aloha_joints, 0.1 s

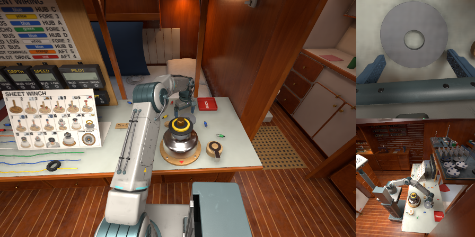R joints 94 57 -20 62 19 64 -58, -101 -644 23, 0 -1 -100, 83 55 0, 110. Torso joints 556. Base. Head -89 43. Camera -75 67 653, 2 -73 -68, -100 -2 0
[1.646, 0.988, -0.350, 1.082, 0.328, 1.116, -1.004, 1.00, 0.556, 0.000, 0.000, 0.000, -1.550, 0.752]

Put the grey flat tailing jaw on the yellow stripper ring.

[1.649, 0.988, -0.347, 1.110, 0.330, 1.088, -1.015, 1.00, 0.556, 0.000, 0.000, 0.000, -1.550, 0.752]
